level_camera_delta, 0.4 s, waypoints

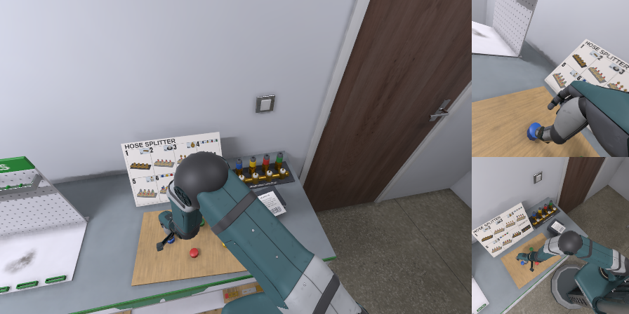R -268 839 399, -22 98 -5, -57 -9 82, 27, tips 15 18 124, 15 76 125, 7 44 74. Base. Camera 928, 0 73 69, 100 0 0

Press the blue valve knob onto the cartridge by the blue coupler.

R502519501500500500501t500500500i500500500m500500500 B500500500
